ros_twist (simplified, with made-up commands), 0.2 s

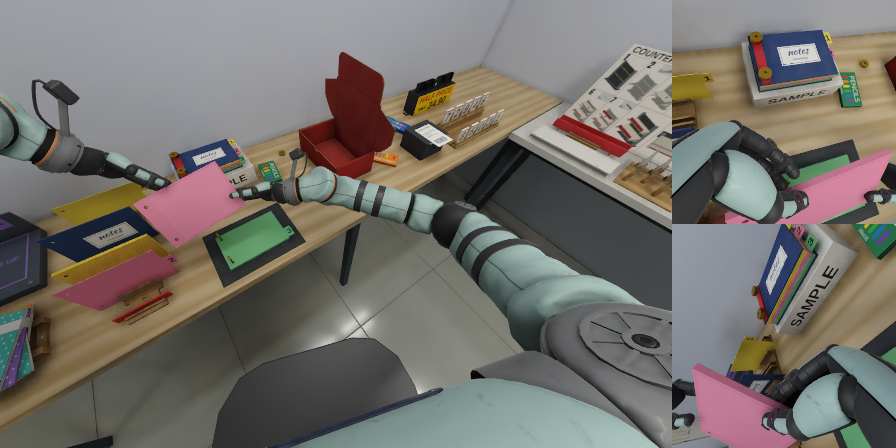R 521 102 158, -25 93 27, 63 37 -68, 2, tips 12 31 105, 20 44 106, 4 47 105. L 523 217 218, -25 -79 -56, -64 -30 71, 11, tips 13 -27 104, 18 -51 105, 2 -51 104. Base. Camera 141 -19 544, 54 -17 -82, -25 -97 4

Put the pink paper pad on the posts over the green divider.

right_twist: {linear: {x: 0.001, y: -0.025, z: -0.016}, angular: {x: -0.09, y: 0.21, z: -0.04}}
right_gripper: {position: 0.000}
right_thumb: {thumb_x: 0.000, thumb_y: 0.000, thumb_z: 0.000}
right_index: {index_x: 0.000, index_y: 0.000, index_z: 0.000}
right_middle: {middle_x: 0.000, middle_y: 0.000, middle_z: 0.000}
left_twist: {linear: {x: -0.044, y: 0.078, z: -0.014}, angular: {x: -0.01, y: 0.00, z: 0.04}}
left_gripper: {position: 0.020}
left_thumb: {thumb_x: 0.000, thumb_y: 0.000, thumb_z: 0.000}
left_index: {index_x: 0.000, index_y: 0.000, index_z: 0.000}
left_middle: {middle_x: 0.005, middle_y: 0.003, middle_z: 0.002}
cmd_vel: {linear: {x: 0.000, y: 0.000}, angular: {z: 0.00}}
